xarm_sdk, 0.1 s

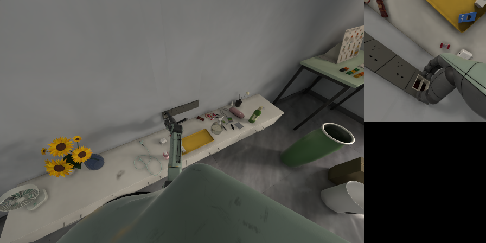R 500 -562 190, 83 -56 0, -1 -1 -100, 52, tips 19 20 148, 31 91 150, 9 91 150, -13 48 80. Base. Head -59 52. Camera 67 -64 940, 32 -53 -78, -86 -51 0
arm.set_servo_cartesian([499.8, -562.2, 190.0, -90.2, -1.1, -124.1])
arm.set_gripper_position(383)
arm.move_thumb(19.5, 20.3, 148.4)
arm.move_index(31.0, 91.2, 149.9)
arm.move_middle(8.5, 91.4, 149.6)
arm.move_ring(-13.5, 48.3, 79.9)
base.move(0.0, 0.0, 0.0)
head.move(-59.2, 51.6)

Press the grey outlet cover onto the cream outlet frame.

arm.set_servo_cartesian([492.4, -557.4, 190.7, -90.6, -1.3, -123.8])
arm.set_gripper_position(388)
arm.move_thumb(20.1, 22.3, 149.3)
arm.move_index(31.3, 92.5, 149.6)
arm.move_middle(8.4, 93.7, 151.2)
arm.move_ring(-13.7, 48.3, 80.3)
base.move(0.4, 0.0, 0.0)
head.move(-59.0, 51.6)
